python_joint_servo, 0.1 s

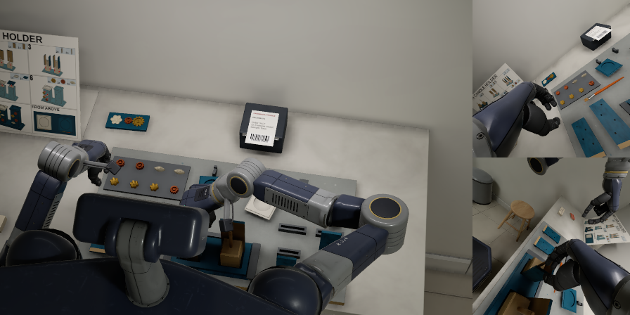R joints 30 79 -100 97 95 -48 -30, 403 27 160, 1 1 -100, -1 100 1, 14, tips 16 32 125, 24 61 125, 6 61 125, -10 40 66, -22 39 59. L joints 64 42 -59 118 35 -96 19, 460 272 225, 0 -1 -100, -100 0 0, 22, tips 15 -28 125, 23 -65 125, 6 -65 125, -10 -40 67, -21 -39 60. Torso joints 638. Base. Camera -419 -241 1621, 57 12 -81, 18 -98 -2
right.servo_j([0.521, 1.380, -1.739, 1.695, 1.654, -0.831, -0.518])
right.gripper.move(0.014)
right.move_thumb(0.016, 0.032, 0.125)
right.move_index(0.024, 0.061, 0.125)
right.move_middle(0.006, 0.061, 0.125)
right.move_ring(-0.010, 0.040, 0.066)
right.move_little(-0.022, 0.039, 0.059)
left.servo_j([1.117, 0.735, -1.034, 2.052, 0.612, -1.669, 0.325])
left.gripper.move(0.022)
left.move_thumb(0.015, -0.028, 0.125)
left.move_index(0.023, -0.065, 0.125)
left.move_middle(0.006, -0.065, 0.125)
left.move_ring(-0.010, -0.040, 0.067)
left.move_little(-0.021, -0.039, 0.060)
torso.move(0.638)
base.move(0.000, 0.000, 0.000)

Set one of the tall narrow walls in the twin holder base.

right.servo_j([0.572, 1.426, -1.730, 1.765, 1.606, -0.816, -0.369])
right.gripper.move(0.022)
right.move_thumb(0.015, 0.028, 0.124)
right.move_index(0.024, 0.065, 0.125)
right.move_middle(0.006, 0.065, 0.125)
right.move_little(-0.021, 0.039, 0.058)
left.servo_j([1.117, 0.734, -1.034, 2.053, 0.612, -1.670, 0.325])
